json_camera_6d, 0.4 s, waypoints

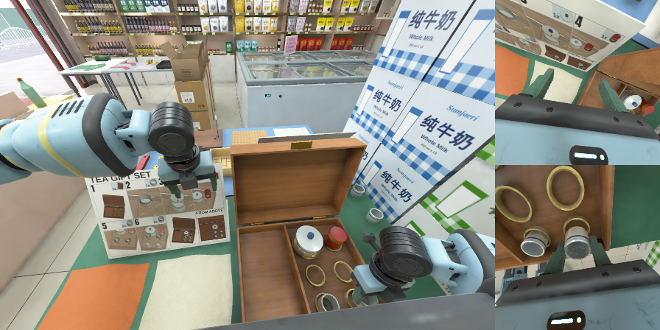R 318 352 441, 2 86 51, 99 -7 8, 44. L -139 67 448, -5 62 79, 96 -18 20, 85. Base. Head -6 42. Camera 631, 0 -74 -67
{"right": {"position": [0.318, 0.352, 0.441], "rotation": [-0.103, -0.506, 0.856, 0.995, -0.066, 0.080], "gripper": 0.044}, "left": {"position": [-0.139, 0.067, 0.448], "rotation": [-0.260, -0.768, 0.585, 0.964, -0.176, 0.198], "gripper": 0.085}, "base": [0.000, 0.000, 0.000], "head": [-0.099, 0.740]}

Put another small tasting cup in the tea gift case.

{"right": {"position": [0.319, 0.353, 0.442], "rotation": [-0.105, -0.502, 0.858, 0.994, -0.069, 0.082], "gripper": 0.039}, "left": {"position": [-0.139, 0.067, 0.449], "rotation": [-0.260, -0.768, 0.585, 0.964, -0.176, 0.199], "gripper": 0.085}, "base": [0.000, 0.000, 0.000], "head": [-0.099, 0.740]}
